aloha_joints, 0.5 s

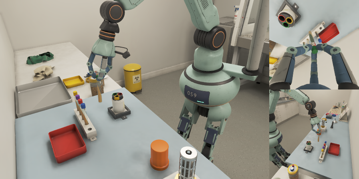R joints 19 21 92 3 41 -20, 558 -195 228, 32 -12 -94, 95 1 32, 14, tips 0 -15 146, 13 7 145, -13 7 145. Torso joints 290. Base. Camera 1002 418 554, -64 -61 -47, -66 75 -5
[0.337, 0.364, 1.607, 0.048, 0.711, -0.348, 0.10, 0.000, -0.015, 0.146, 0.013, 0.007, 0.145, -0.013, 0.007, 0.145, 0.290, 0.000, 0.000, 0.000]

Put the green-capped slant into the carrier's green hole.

[0.418, 0.183, 1.798, 0.075, 0.717, -0.385, 0.00, 0.000, -0.008, 0.143, 0.004, 0.002, 0.141, -0.004, 0.002, 0.141, 0.290, 0.000, 0.000, 0.000]
